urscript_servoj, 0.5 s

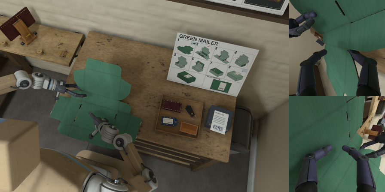R joints 14 20 -47 103 -32 -39 27, 360 7 892, 40 65 -64, 26 59 76, 25, tips 0 -20 145, 0 22 146. L joints 60 39 -90 78 -21 23 2, 464 99 945, 20 -85 -49, 66 49 -58, 57, tips 0 38 146, 0 -35 146. Torso joints 604. Base. Camera 69 -373 2073, 38 12 -92, 29 -96 0
servoj([0.2500, 0.3454, -0.8231, 1.8004, -0.5509, -0.6745, 0.4716]) # right
rq_move(204) # right
set_thumb([0.000, -0.020, 0.145]) # right
set_index([0.000, 0.022, 0.146]) # right
servoj([1.0530, 0.6761, -1.5727, 1.3534, -0.3591, 0.4092, 0.0314]) # left
rq_move(141) # left
set_thumb([0.000, 0.038, 0.146]) # left
set_index([0.000, -0.035, 0.146]) # left
set_torso([0.604])
set_base([0.000, 0.000, 0.0000])

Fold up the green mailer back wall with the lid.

servoj([0.2444, 0.3434, -0.8292, 1.7799, -0.5337, -0.6604, 0.4505]) # right
rq_move(156) # right
set_thumb([0.000, -0.043, 0.149]) # right
set_index([0.000, 0.022, 0.147]) # right
servoj([1.0614, 0.6922, -1.6754, 1.4138, -0.2841, 0.4148, -0.3214]) # left
rq_move(180) # left
set_thumb([0.000, 0.030, 0.145]) # left
set_base([0.000, 0.000, -0.0006])
